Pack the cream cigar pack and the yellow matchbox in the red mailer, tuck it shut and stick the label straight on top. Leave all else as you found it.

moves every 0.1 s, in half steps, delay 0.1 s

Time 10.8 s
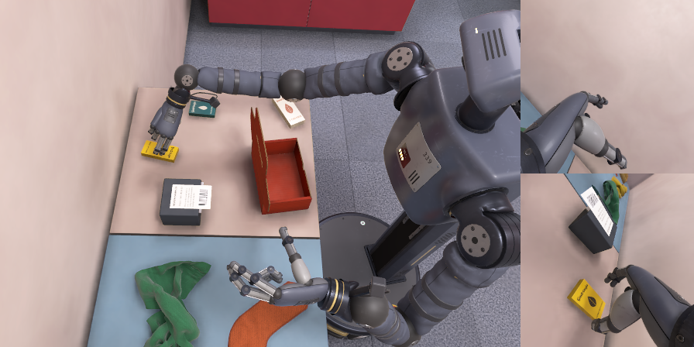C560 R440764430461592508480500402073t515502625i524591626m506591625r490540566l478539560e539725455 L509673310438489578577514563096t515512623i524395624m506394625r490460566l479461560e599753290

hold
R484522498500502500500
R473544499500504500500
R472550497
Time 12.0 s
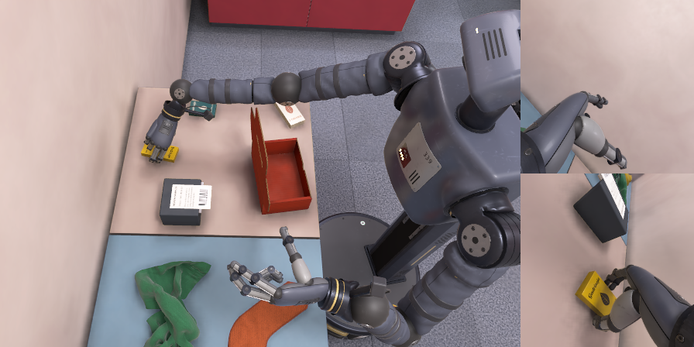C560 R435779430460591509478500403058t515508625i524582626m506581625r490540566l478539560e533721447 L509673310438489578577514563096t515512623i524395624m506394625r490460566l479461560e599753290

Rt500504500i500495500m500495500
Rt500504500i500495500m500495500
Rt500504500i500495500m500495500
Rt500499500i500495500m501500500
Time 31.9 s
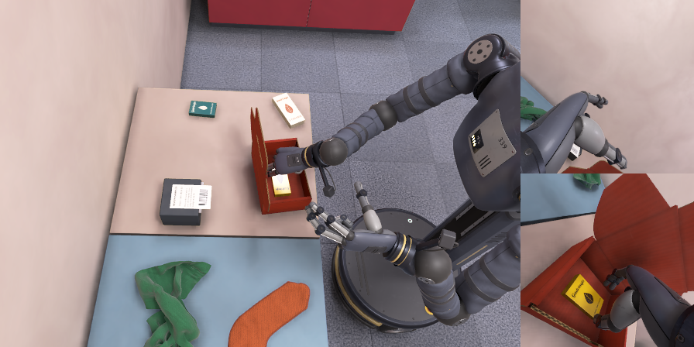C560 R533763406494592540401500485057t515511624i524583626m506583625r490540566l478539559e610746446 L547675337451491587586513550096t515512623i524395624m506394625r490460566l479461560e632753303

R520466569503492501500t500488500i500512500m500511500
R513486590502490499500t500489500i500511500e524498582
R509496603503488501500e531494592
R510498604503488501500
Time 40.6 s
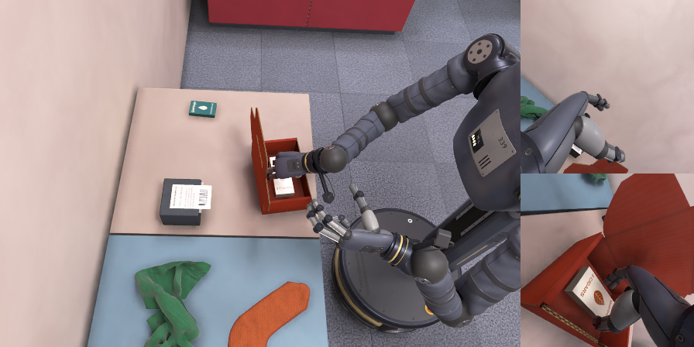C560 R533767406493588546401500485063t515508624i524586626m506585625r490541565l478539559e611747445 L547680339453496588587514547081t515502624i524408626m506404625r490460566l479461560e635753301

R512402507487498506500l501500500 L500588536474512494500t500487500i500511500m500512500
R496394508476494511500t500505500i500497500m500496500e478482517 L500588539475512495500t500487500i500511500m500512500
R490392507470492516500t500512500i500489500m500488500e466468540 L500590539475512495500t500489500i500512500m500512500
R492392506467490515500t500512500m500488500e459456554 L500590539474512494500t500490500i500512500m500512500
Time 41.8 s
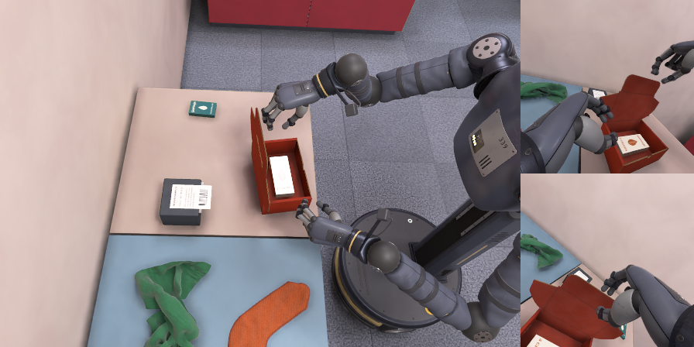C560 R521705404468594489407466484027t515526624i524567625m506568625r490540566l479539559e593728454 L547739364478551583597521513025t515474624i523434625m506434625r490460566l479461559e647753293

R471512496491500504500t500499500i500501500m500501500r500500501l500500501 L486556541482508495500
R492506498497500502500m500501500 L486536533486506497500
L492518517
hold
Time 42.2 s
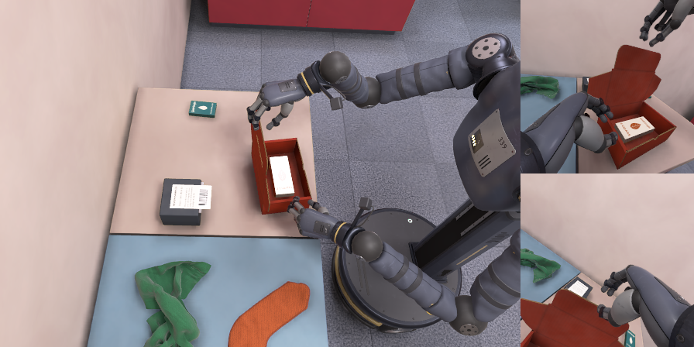C560 R514706403466592481408463486024t515528624i524566625m506567625r490540566l478539560e594729453 L544752372485562577598519503025t515474624i523433625m506433625r490460566l479461560e641754298

L502500499500500500500
L499498498
hold
R500504500 L499502503
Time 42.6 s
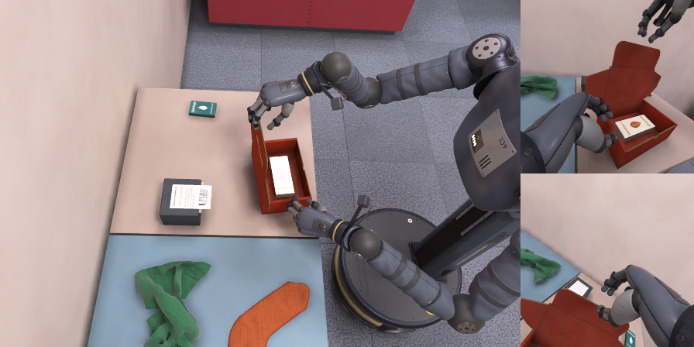C560 R514706403465592481408463486025t515527624i523567625m506567625r490540566l478539560e594729453 L544753373486563576598519503025t515474624i523433625m506433625r490460566l479461560e641754298

R500520500 L498510516
R500536500t500503500i500497500m500496500 L497518531
R501542502t500504500i500496500 L495522535
R501540502i500496500m500496500 L495524528500502500500
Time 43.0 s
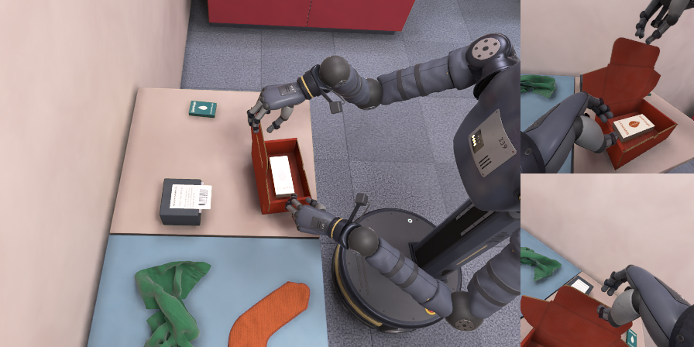C560 R514710403465592481408463486024t515527624i523566625m506567625r490540566l478539560e596731453 L544755376486563576598519503025t515474624i523433625m506433625r490460566l479461560e641755301

R502526499t500503500i500496500m500496500 L496524515
R501510497t500503500i500496500m500496500 L499522506500500500500
R501504497i500496500m500495500 L502512499
R500504500t500503500i500496500m500495500 L502506499
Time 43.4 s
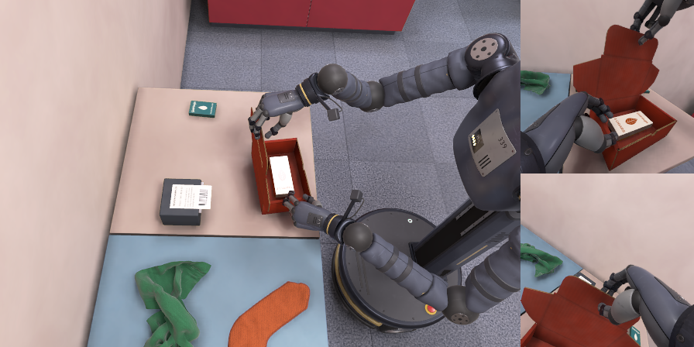C560 R514715403465592481408462486014t515532624i523561625m506561625r490540566l478539560e599735454 L543760380486563577598519502025t516474624i523433625m506433625r490460566l479461560e640756304

Rt500503500i500495500m500495500 L500504500t498501500
R498502501t500503500i500495500m500495500
R500502500t500503500i500495500m500495500 Lt497502500
R500504500t500503500i500495500m500495500
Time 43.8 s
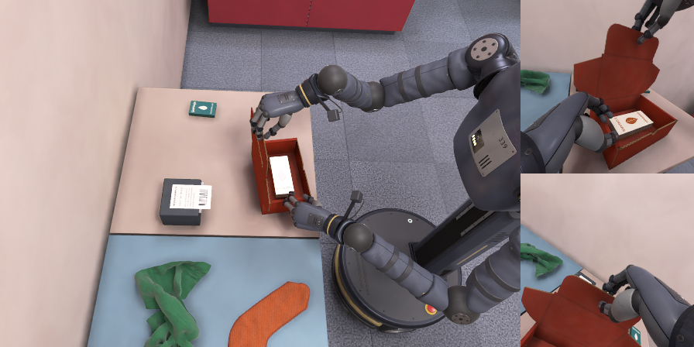C560 R514716403465592481408463486005t515535624i524556625m506555625r490540566l478539560e599735454 L543760380486563577598519502024t517473624i523433625m506433625r490460566l479461560e641756304

R500506500499502503500t500503500i500496500 Lt496502500
R498508501499502506500t500503499i499498499m500498499
R500510500500500507500t501513495i498494497m499494496r500500497l501500498 Lt495502500
R498512501498500508500t502522491i497490495m499490494
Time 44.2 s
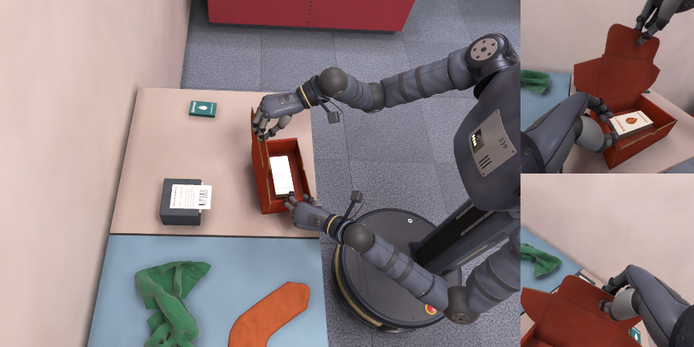C560 R514717403463591481409461487001t515536624i524553626m507552626r490540566l478539560e600736454 L543760380486563577598519502025t517473624i523433625m506433625r490460566l479461560e641756304

R498512501498500511500t502523490i497488494m499489493r500500497l501501497
R501514502497500514500t502521491i497487494m499488493r500500497l501500497
R503516501497500517500r500500497l501500497 Lt495503501
R503516501496500519500r500500497l500500498
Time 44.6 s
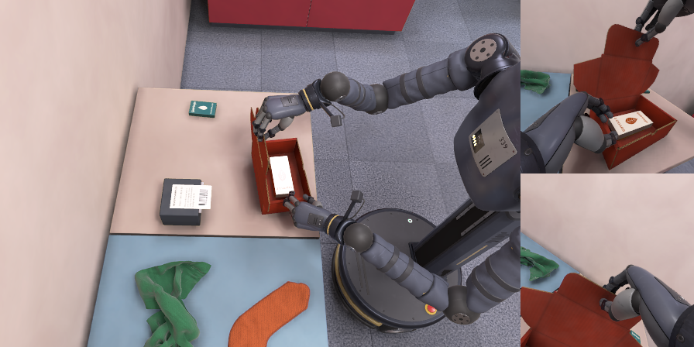C560 R515718403456587480413453488000t516540623i523553625m509552625r490540563l479540557e604739456 L543760380486563577598519502024t516473624i523433625m506433625r490460566l479461560e641756304

R500518500497500521500m496487493r500500497l500500498
R500522500497500521500 Lt495504500
R500526500497500524500t501519492r500501497l500501498
R500530500496500527500 Lt495505500
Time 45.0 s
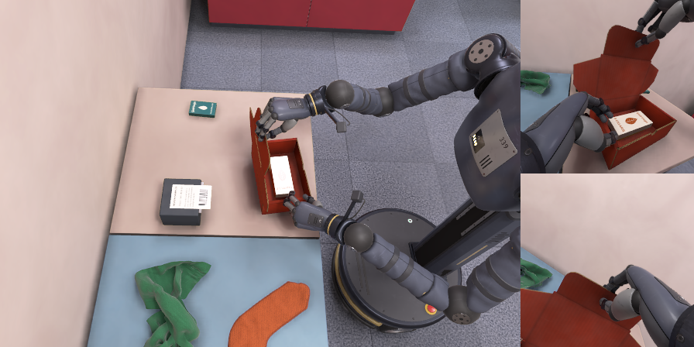C560 R515718403442579477421439489000t516541623i523553625m509552625r490540559l479539554e612745457 L543760380486563577598519502024t515472625i523433625m506433625r490460566l479461560e640756304

R500534500496500529500
R500536500496500529500t501517493m496485491r500501499l500501498
R503538501496500527500
R503540501496500527500 Lt496506500
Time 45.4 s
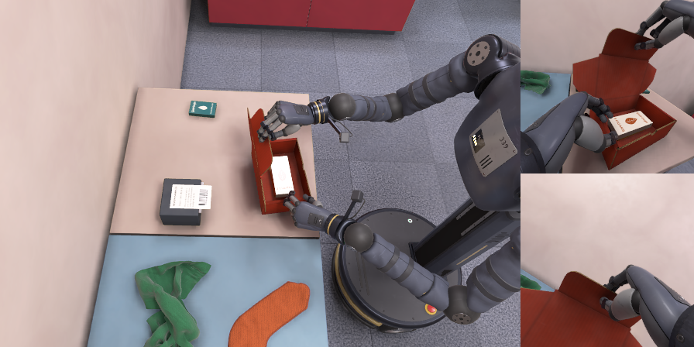C560 R516720403426563475437423491000t516543622i523555626m508554626r490541557l478541552e623751457 L543760380486563577598519502024t515473624i523433625m506433625r490460566l479461560e640756304

R503540501497502524500t502514494i497484493r499501499
R504540502496502519500t501511496i498488495m500487493
R507538503499500513500t501504499i500496499m500495498r500501500
R507538503501500504500t500500499i501501500m500501500r501499501
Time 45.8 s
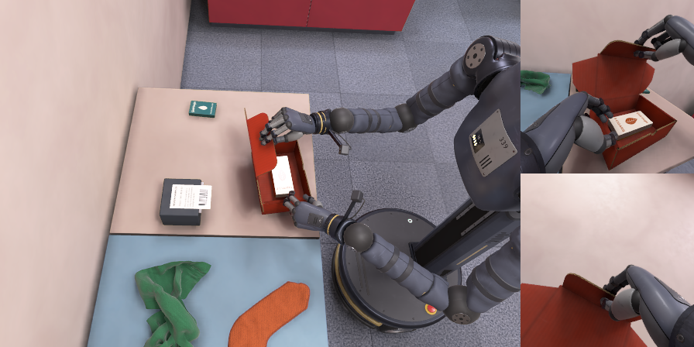C560 R518725403416547473453412494000t515542622i522554625m506554626r490542556l478541551e634757451 L543760380486563577598519502025t515473624i523433625m506433625r490460566l479461560e640756304

R508536502t500500499i500503500m498502500 Lt495505501
R508534502499502496500t500499499i500504500m499502500
R507534503500500490500t500497500i499504500m499502499 Lt495505501
R507536503503500486500t500487501i500511499m500509498r500499502l501498502
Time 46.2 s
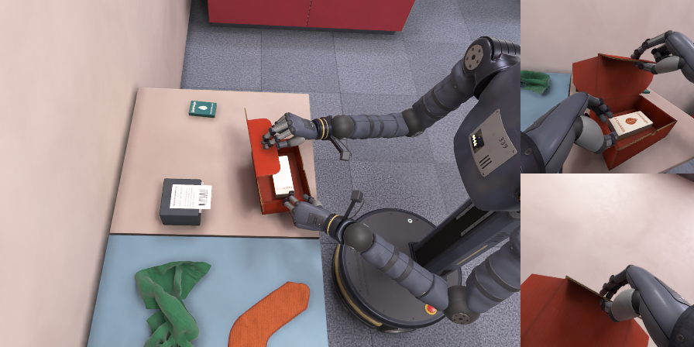C560 R520730404415545473455411494005t515539622i523559626m506560627r491541557l478541551e640759449 L543760380486563577598519502025t515474624i523433625m506433625r490460566l479461560e640756304

R504536502503500483500t500484502i500510499m500507497r499499506l501498505
R501532502502500484500i501508498m500504496l500499504
R498528501502500484500t500497501i501504499m500498497l500499503
R498524501503502483500i501499500m500493497r500500502l500500502
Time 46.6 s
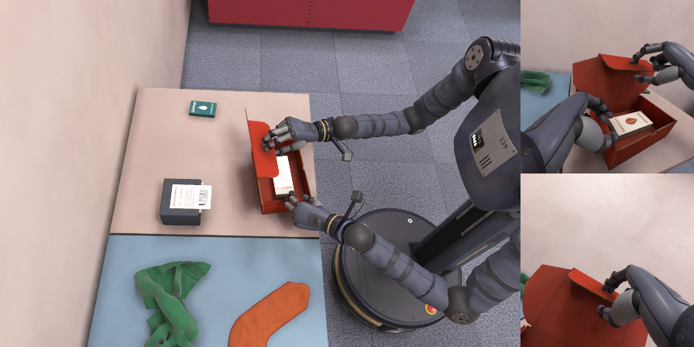C560 R522736404419553474448415492033t515525624i523570625m506575626r490540562l479539555e641759452 L543760380486563577598519502025t515474624i523433625m506433625r490460566l479461560e640756304

R501506502503502479500i500497501m500490498r500500502
R507488503504500473500m500488498r500500502l500500502e465484538
R512472504505500468500m500490499r500500502e450476544
R514464503504500463500i500499500l500500502
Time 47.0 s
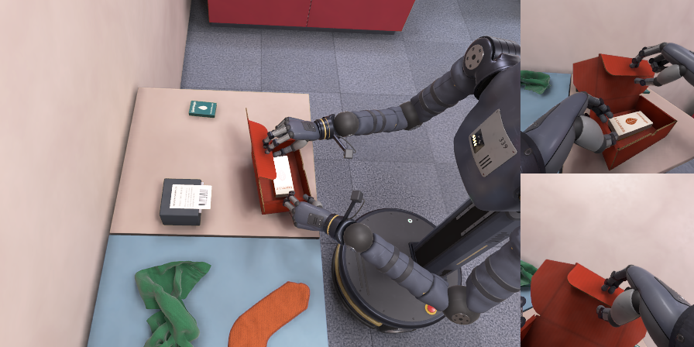C560 R523737404427564475436423491028t516526624i524568625m506570624r490540564l478539557e637757456 L543760380486563577598519502026t515474624i523433625m506433625r490460566l479461560e640756304

R513460501506500462500m500495500r500500501l501500502
R508458502507498461500m500498501 L500504500
R506458501506500459500m500500502 L501492497
R502456506505500461500m500501502 L500478490
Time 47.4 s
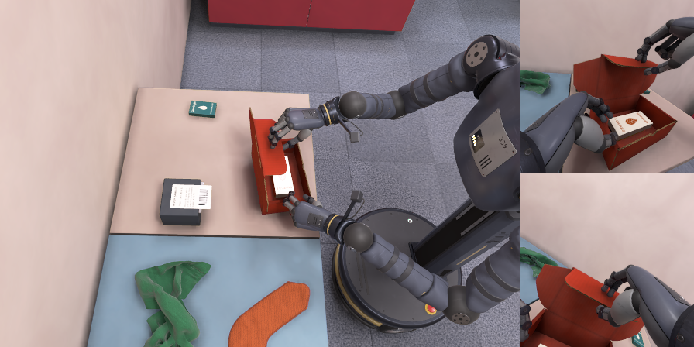C560 R527729405447582478418444488024t516526624i524567625m506563623r490540566l479539559e622750461 L543760380486563577598519502026t515474624i523433625m506433625r490460566l479461560e640756304

R495454532496498466500m500503501 L495462472503496498500
R489456566488498472500m500503500 L490454456508490494500t503497500
R482462592481500479500m500503500 L480452441512482489500t504496500
R477468605475500485500 L470452434517476486500
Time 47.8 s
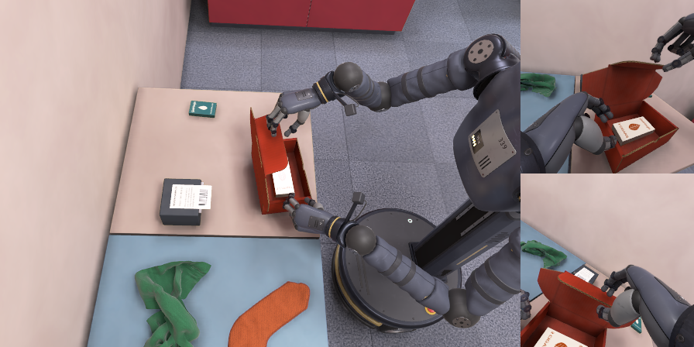C560 R527720412469592476407466488025t516526624i524567625m506566625r490540566l479539560e609741462 L542753374485561578598517506030t511478625i523433625m506433625r490460566l479461560e640755302

R474476607472500487500 L462452429522472485500
R469486601469500487500 L457452433520474487500
R466506586467500486500 L449456450514480488500
R465524570465500485500 L442462472507488493500
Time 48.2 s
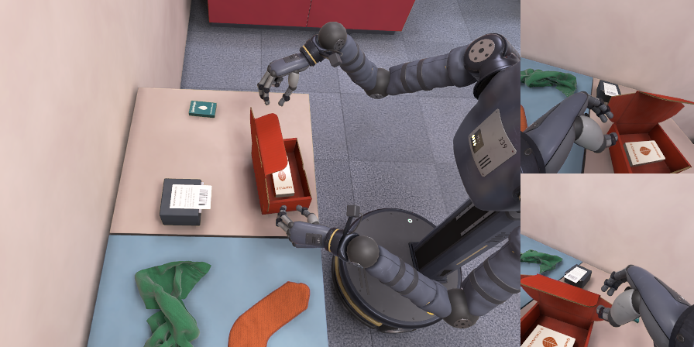C560 R522714434479588457404474494026t516526624i524567625m506567625r490540566l479539560e608736471 L534742360476552582596504526026t514475625i523433625m506433625r490460566l479461560e637754301

R463536559465502485500 L444470492
R463540552465502485500 L452476501
R464544546465500485500 L472486502
R466544540465500485500
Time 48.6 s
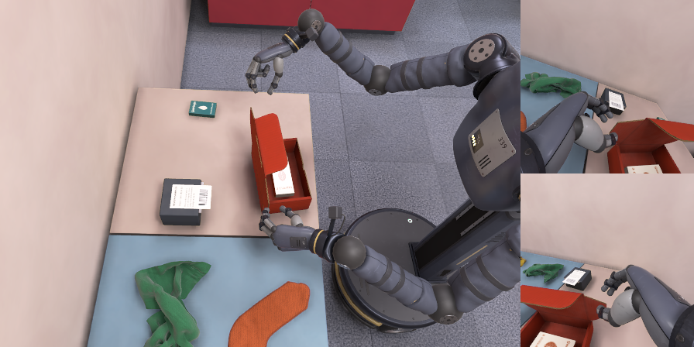C560 R514720446488575435401485500026t516526624i524567625m506567625r490540566l479539560e608735472 L522735357473550582595500531026t514474625i523433625m506433625r490460566l479461560e626750304

R473548521467502486500
R481552501469502487500
R486546490475500488500
R490534490482500491500
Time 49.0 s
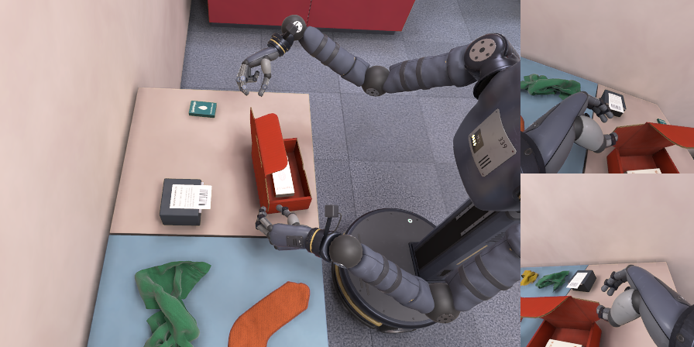C560 R509730451495557418400496503026t516526624i524567625m506567625r490540566l479539560e606735470 L521735357473550582595500531026t514474625i523433625m506433625r490460566l479461560e625750304

R496518493489502495500
hold
hold
hold
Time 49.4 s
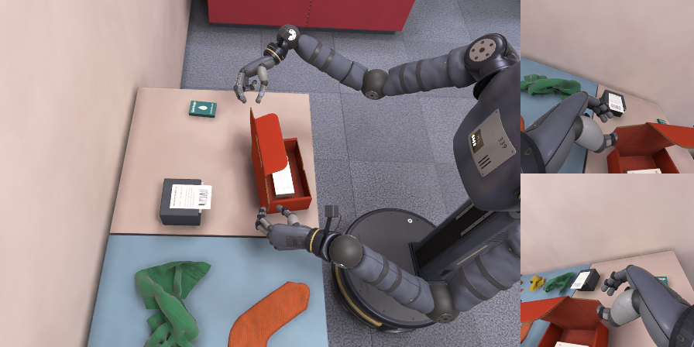C560 R507735449497550413400500503026t516526624i524567625m506567625r490540566l479539560e605735468 L521735357473550582595500531026t514474625i523433625m506433625r490460566l479461560e625750304

R498508487500498500500 L498508511502498499500
R498514472 L495516525
R501518466 L494520533
R504520466t499504500i500496500m500496500 L494518533t501494500i500503501m500504500
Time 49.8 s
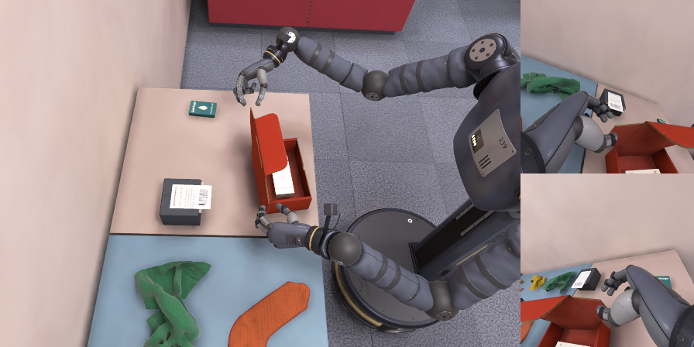C560 R507736446498550413400500503026t516526624i524567625m506567625r490540566l479539560e605736466 L520736360473550582595499532026t514474625i523433625m506433625r490460566l479461560e625751306

R505518468t499505500i500495500m500495500 L496518529t501493500m500505500
R505514472i500495500 L498514526i500504500m500505500e499502506
R503510483t500504500i500495500m500495500 L498508516t500494500i500507500m500505500e498498497
Rt500504500i500495500m500495500 Lt500494500m500505500e499498496
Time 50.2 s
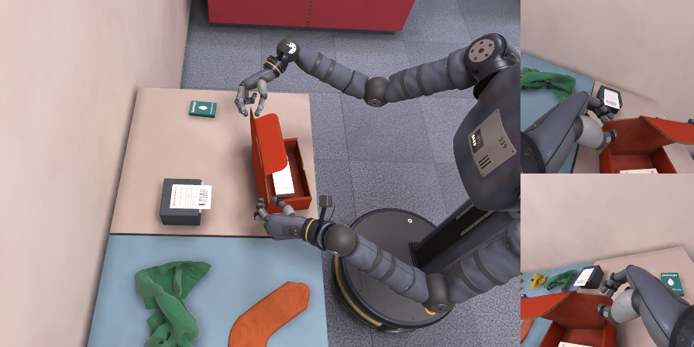C560 R508740440498550413400500503017t515530624i524563625m506563625r490540566l479539560e607739463 L519740366473550582595499532017t515468625i523436626m506437625r490460566l479461560e625751310

Rt500504500i500495500m500495500 Lt500494500i500506500m500505500
Rt500504500i500495500m500495500 Lt500494500i500507500m500505500
Rt500504500i500494500m500495500 Lt500494500i500507500m500505500
Rt500504500i500494500m500495500 Lt500495499i500506499m500506499
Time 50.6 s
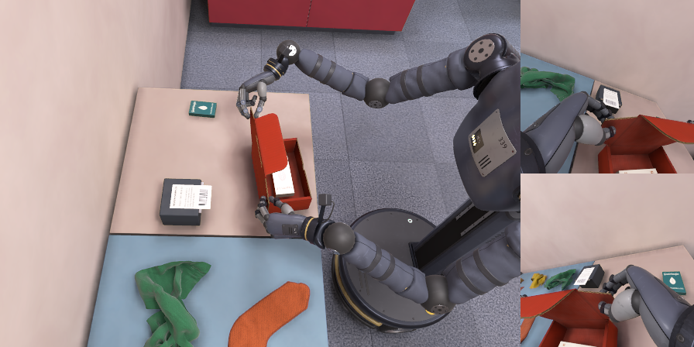C560 R508740439498550413400500503007t515535624i524557626m506557625r490540566l479539560e607740462 L519740367473550582595500532003t515462625i524443626m506443626r490460566l479461560e624751309

Rt500505500i500495500m500495500 Lt500492497i499504498m500503498
Rt500501500i500499500m500499500 Lt502481492i498507496m500507495r500500498l500500498
Rt501511496i498495497m499495497r500500499l500500499 Lt503471486i497511494m499511493r500500497l500500497
R502500499t502521491i497490495m499491494r500500497l500500497 Lt504471486i497513494m499513493l501500497
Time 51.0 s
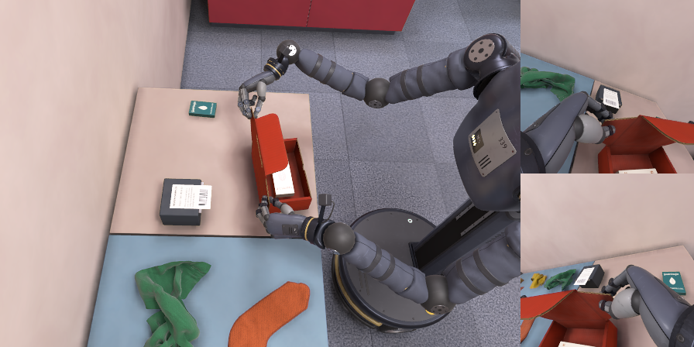C560 R508740439498550413400500503001t515537625i524552626m507553626r490540566l479539560e607740463 L519740367473550582595500532000t515460625i524447626m506445625r490460565l479461559e624751309

Rt503528487i497487494m499487492l501500497 Lt503473487i497514494r500500497l501499497
Rt503526488r500500497 Lr500500497
Ri496487494m498487493r500500497l501501497 Ll500500498
Lr500500497l500500498
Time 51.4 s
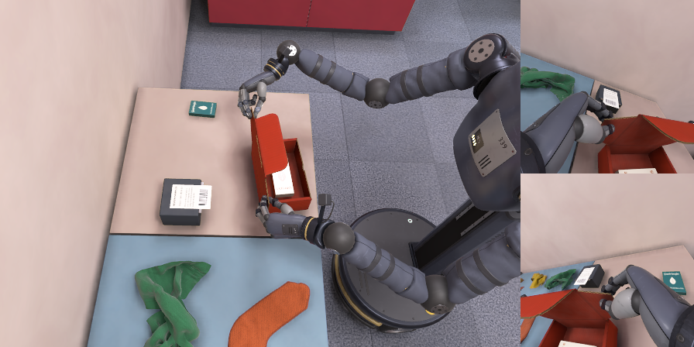C560 R508740439498550413400500503000t515540624i525551625m509553625r490540563l479539557e608740462 L519740367473550582595499532000t515458624i525447625m508445625r490460561l479460555e624751309

R503498501501506502500r500500497 L503500501500494500500e506504501
R508500502503516501500t504525488r500500497l500500498 L508500502500484500500t503473487r500499497l500499498e513508505
R514502503502524499500 L512500504498476501500e521512513
R516502502499530498500 L516498506498470501500e523516523
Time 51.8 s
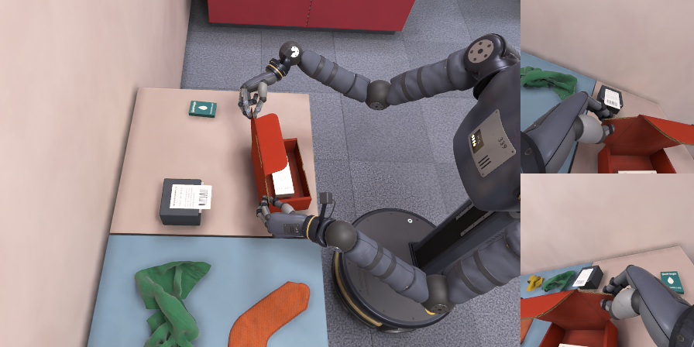C560 R509740439493550414400500508000t514540624i521552625m504553625r490540560l479540554e610742462 L520741367468550581593499537000t516458624i525447625m508445625r490460559l479460553e626752310

R517502500499532498500r500501498l500501498 L516500506500468500500t504473487m497514493r500499499l500499499e524516532
R517502500500534500500 L514500507500466500500e522514536
R516502499500534500500e546530483 L516500509500466500500e517512536
R517502496500534500500m502485492r500501499l500501499e545526496 L516500509500466500500t506473487i496512495m501515492r499499499l500499499e513510537
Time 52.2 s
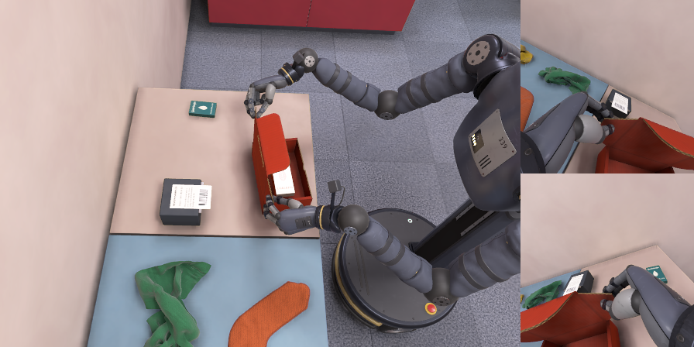C560 R511740439474550418405500531000t513540623i521551625m503554625r490541557l479541552e619749457 L522740368450550571582500557000t514458624i525447625m504444626r490459557l478459552e630755316

R518502495500532500500e544522497 L514502510500466500500e509508538
R519502492499532498500e538518489 L513500513500466500500e503504537
R518504490499534498500m504484491r499502499e535518481 L513500515500468500500e497500536
R515504487499534498500e531516471 L511500517500468500500i496513494m498517490r500499499e492496534
